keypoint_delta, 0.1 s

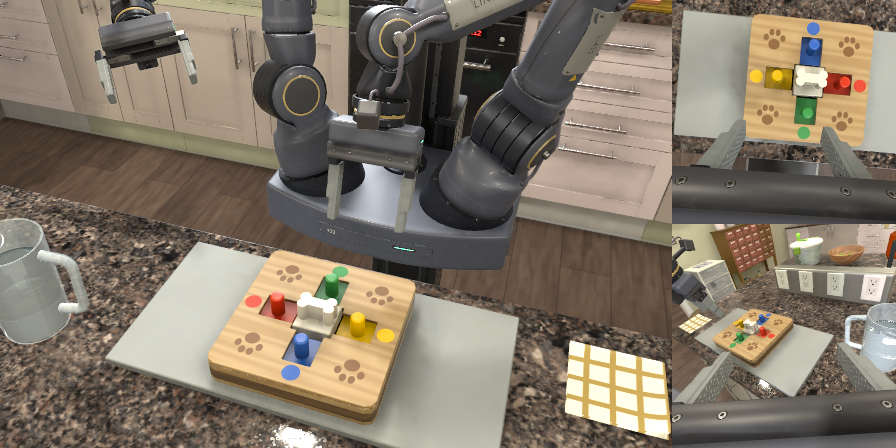R -276 406 832, 33 34 -88, -94 10 -32, 110. L 37 487 616, -10 94 -32, -95 0 32, 80. Camera 662, 0 63 78, 100 1 0

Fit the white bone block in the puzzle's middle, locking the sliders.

R500500500500500500500500500 L511494510501501501501501501
